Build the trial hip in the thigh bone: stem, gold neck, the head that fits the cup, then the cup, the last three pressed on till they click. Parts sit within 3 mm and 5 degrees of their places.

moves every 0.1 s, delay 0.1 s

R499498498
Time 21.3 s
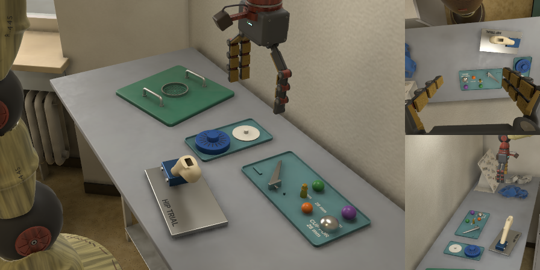C534 R526618465500600500456500590132e440528409

hold
B499499500
B497497500
B496495500
B495494500
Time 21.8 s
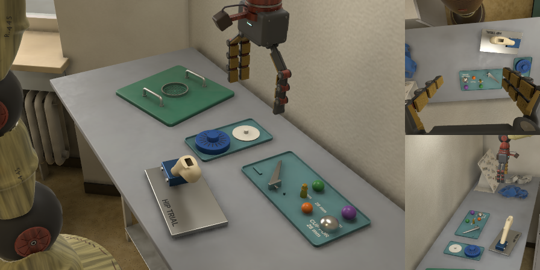C534 R526618464500600499456500590132e440528408

B495493500
R500499499 B494493500
B494492500
B493492500
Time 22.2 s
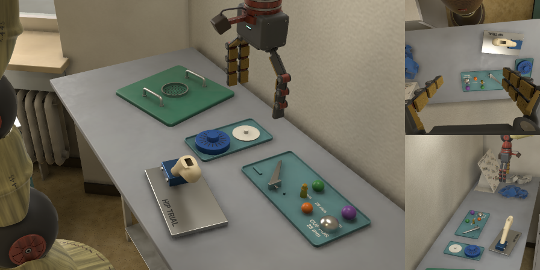C534 R525618460500600500456500590132e439528405

B493492500
B494493500
B495494500
B496495500
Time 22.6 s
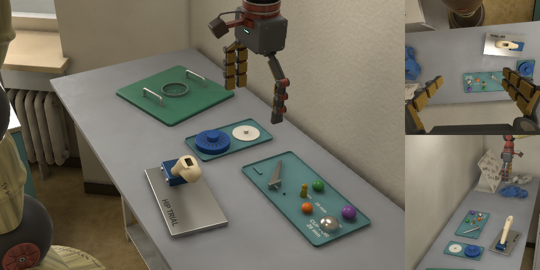C534 R524617456500600500456500590132e438528400

B496496500
B498497500
hold
hold
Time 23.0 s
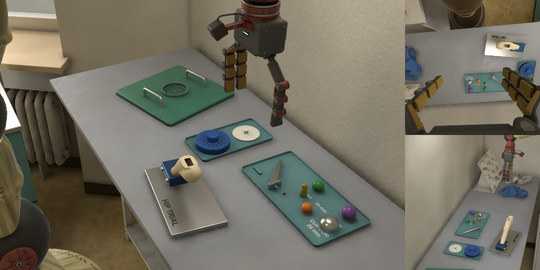C534 R524617454500600500456500590132e438528398

B499500500
hold
B499499500
hold
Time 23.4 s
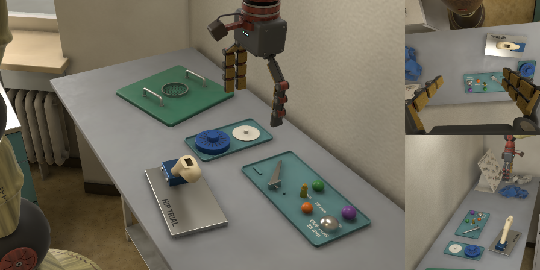C534 R524618454500600499456500590132e438528398

B499498500
B498498500
B498498500
B498498500
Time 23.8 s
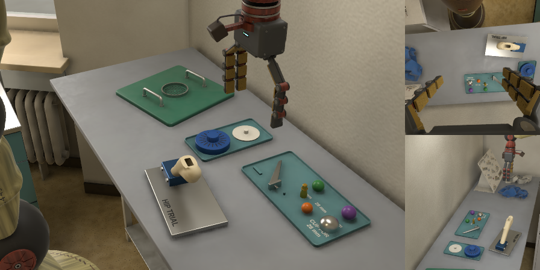C534 R524618453500600500456500590132e437528397

B498497500
B498497500
B498497500
B497497500
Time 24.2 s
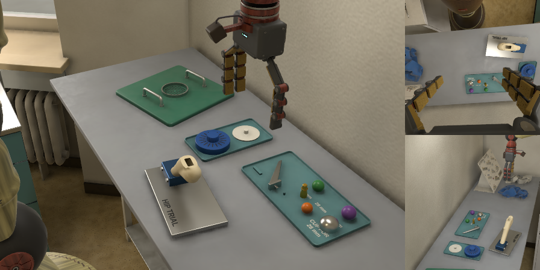C534 R523618452500600500456500590132e437528396

B497496500
B497496500
B497496500
B497497500
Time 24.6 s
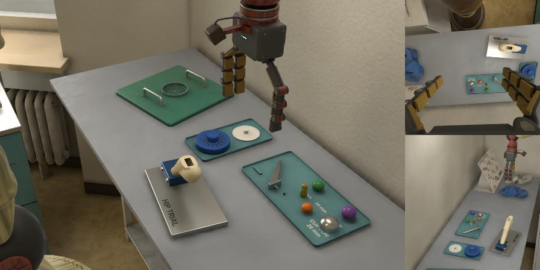C534 R523618450500600500456500590132e437528394

B496496499
B504504500
B509509499
hold
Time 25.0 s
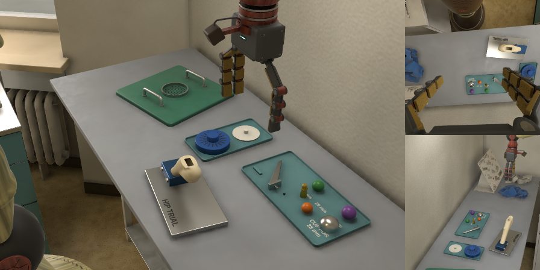C534 R522617450500600500456500590132e436528394

hold
hold
hold
hold
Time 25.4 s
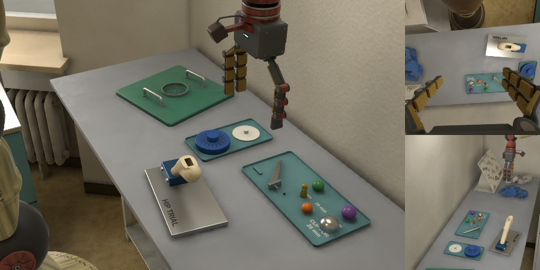C534 R523618452500600499456500590132e437528396

hold
hold
hold
hold
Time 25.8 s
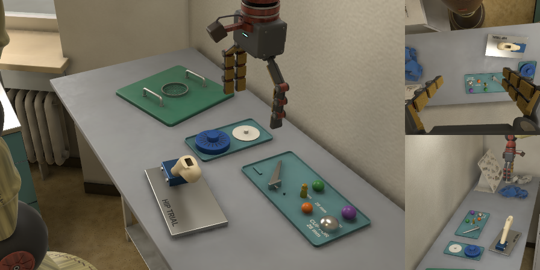C534 R524618453500600499456500590132e437528396

hold
hold
hold
hold
hold
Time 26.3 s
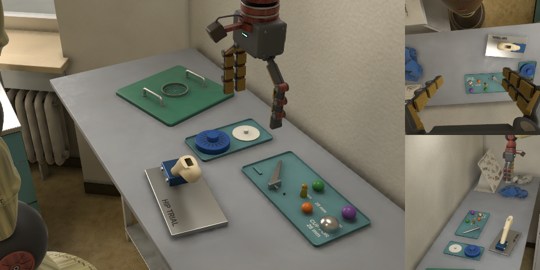C534 R523618453500600500456500590132e437528396

hold
hold
B502502500
B503504500
R500499500 B504504500
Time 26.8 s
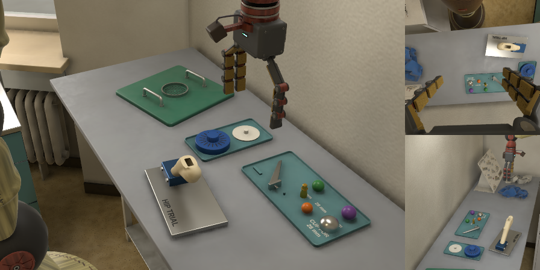C534 R523617453500600500456500590132e437528397

B503503500
R501502501500502500460 B499499500
R504510507500507500460
R507522516501514500460
